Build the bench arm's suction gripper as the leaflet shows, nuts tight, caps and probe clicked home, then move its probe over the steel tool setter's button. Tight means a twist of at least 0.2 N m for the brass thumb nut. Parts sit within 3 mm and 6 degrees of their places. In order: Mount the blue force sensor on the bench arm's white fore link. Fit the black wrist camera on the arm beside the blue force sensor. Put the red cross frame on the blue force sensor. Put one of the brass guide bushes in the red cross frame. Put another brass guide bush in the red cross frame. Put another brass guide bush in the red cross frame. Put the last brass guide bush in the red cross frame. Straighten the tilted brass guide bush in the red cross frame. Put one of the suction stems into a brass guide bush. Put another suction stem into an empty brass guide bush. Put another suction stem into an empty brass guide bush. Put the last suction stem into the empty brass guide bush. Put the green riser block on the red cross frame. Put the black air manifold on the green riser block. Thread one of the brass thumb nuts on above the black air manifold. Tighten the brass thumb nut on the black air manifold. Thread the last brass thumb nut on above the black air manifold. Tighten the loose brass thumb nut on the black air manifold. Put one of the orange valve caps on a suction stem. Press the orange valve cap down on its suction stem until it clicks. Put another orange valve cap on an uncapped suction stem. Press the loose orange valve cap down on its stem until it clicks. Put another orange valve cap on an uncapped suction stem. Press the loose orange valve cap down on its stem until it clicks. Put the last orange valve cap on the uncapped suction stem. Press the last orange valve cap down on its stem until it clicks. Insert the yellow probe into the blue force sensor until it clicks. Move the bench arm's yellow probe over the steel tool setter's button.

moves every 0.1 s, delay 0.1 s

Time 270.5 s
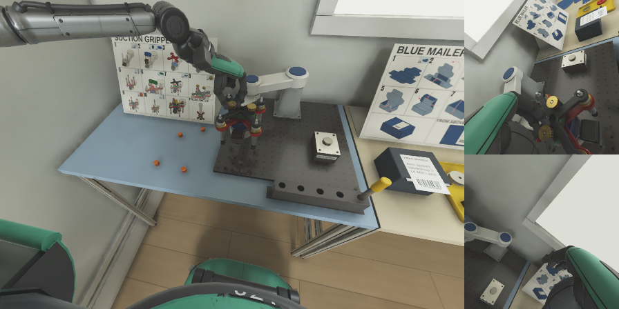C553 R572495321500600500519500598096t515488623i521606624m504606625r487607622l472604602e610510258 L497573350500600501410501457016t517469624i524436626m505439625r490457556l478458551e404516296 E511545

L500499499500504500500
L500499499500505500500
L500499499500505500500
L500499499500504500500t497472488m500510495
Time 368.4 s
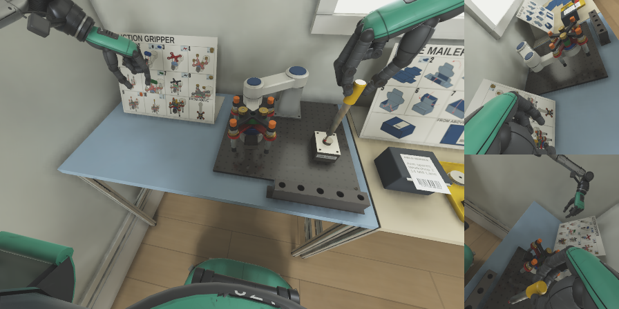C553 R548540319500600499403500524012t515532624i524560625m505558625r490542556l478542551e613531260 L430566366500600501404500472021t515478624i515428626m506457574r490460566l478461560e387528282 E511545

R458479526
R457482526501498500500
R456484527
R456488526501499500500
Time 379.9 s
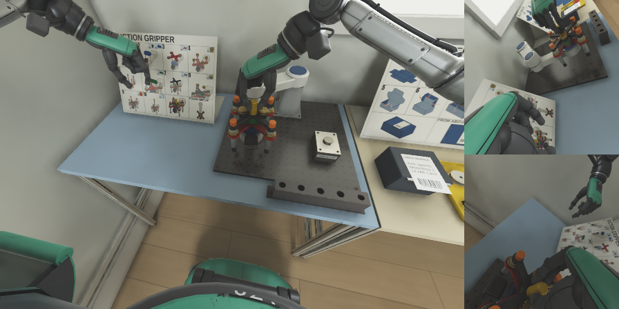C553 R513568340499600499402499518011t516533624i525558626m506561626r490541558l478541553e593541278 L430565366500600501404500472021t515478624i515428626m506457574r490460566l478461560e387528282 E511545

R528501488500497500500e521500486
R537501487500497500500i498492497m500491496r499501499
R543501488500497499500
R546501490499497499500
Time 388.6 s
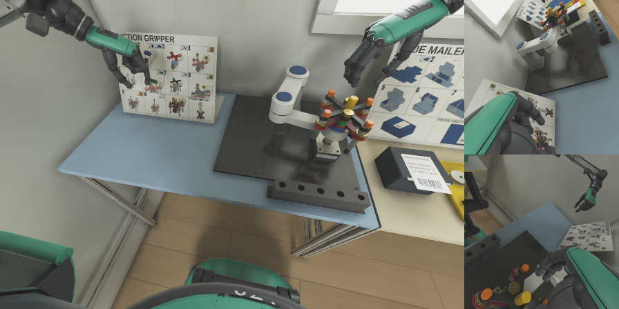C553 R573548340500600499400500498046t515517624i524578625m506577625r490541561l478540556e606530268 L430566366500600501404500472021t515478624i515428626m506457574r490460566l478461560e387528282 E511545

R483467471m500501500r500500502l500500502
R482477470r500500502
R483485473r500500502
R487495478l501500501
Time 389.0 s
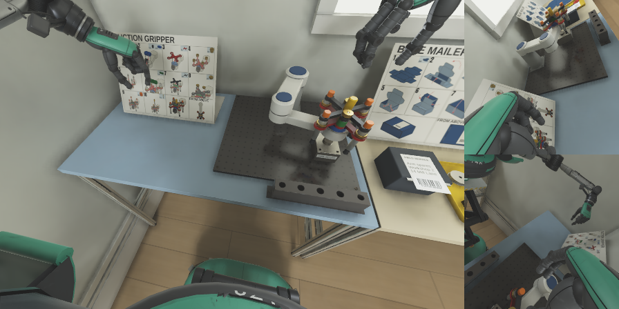C553 R566536328499600499400499498050t515514625i524579625m506579625r490541564l478539558e611529263 L430566366500600501404500472021t515478624i515428626m506457574r490460566l478461560e387528282 E511545

R491502484r500499501
R495504492r500499501e505500494
hold
hold
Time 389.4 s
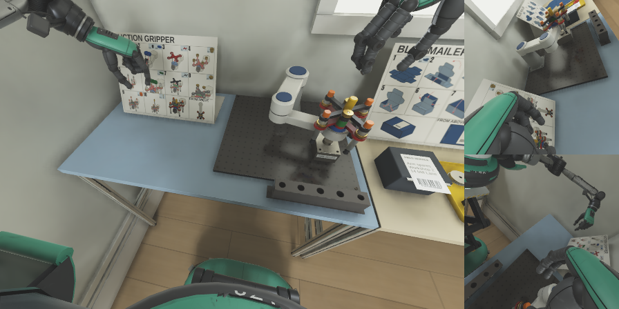C553 R562536323500600499400500499050t515514625i524579625m506579625r490540566l479539559e613529260 L430565366500600501404500472021t515478624i515428626m506457574r490460566l478461560e387528282 E511545

hold
hold
hold
hold
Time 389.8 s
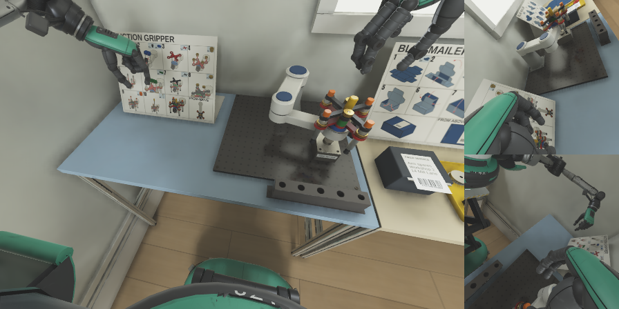C553 R562535323499600499400499498050t515514625i524579625m506579625r490540566l479539559e613529260 L430565366500600501404500472021t515478624i515428626m506457574r490460566l478461560e387528282 E511545

hold
hold
hold
hold
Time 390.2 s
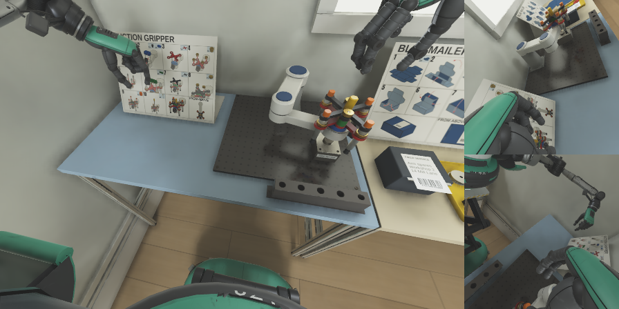C553 R563535323499600499400499498050t515514625i524579625m506579625r490540566l479539559e613529260 L429565366500600501404500472021t515478624i515428626m506457574r490460566l478461560e387528282 E511545

hold
hold
hold
hold
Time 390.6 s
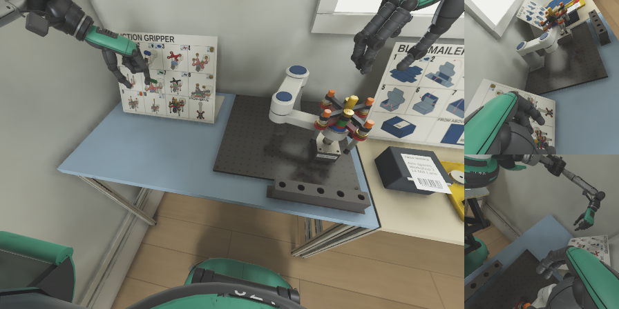C553 R563535323499600499400499498050t515514625i524579625m506579625r490540566l479539559e613529260 L429565366500600501404500472021t515478624i515428626m506457574r490460566l478461560e387528282 E511545

done
